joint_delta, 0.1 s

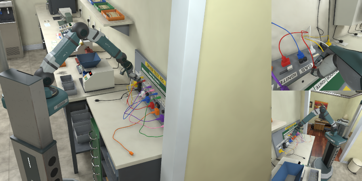R joints 26 41 96 8 -105, 629 -316 1057, 28 -78 -56, 50 62 -61, 10, tips 15 29 124, 15 64 126, 6 43 75. Torso joints 769. Base. Camera -946 -1194 2007, 75 44 -50, 50 -86 0

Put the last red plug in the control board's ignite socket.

R499502499499500499t500500500i500500500m500500501 B500500500
